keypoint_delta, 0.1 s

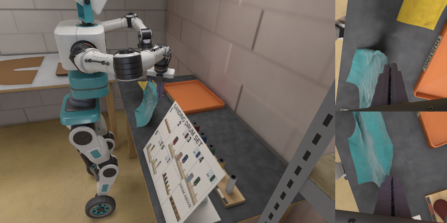R -15 533 947, 0 98 19, 99 3 -14, 2. L -83 533 1159, 11 98 -16, 72 3 70, 2. Base. Camera 714, 3 55 83, 100 -5 0

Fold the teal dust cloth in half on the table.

R475462486480498502490500505 L469462495489500485494499493 B500500500
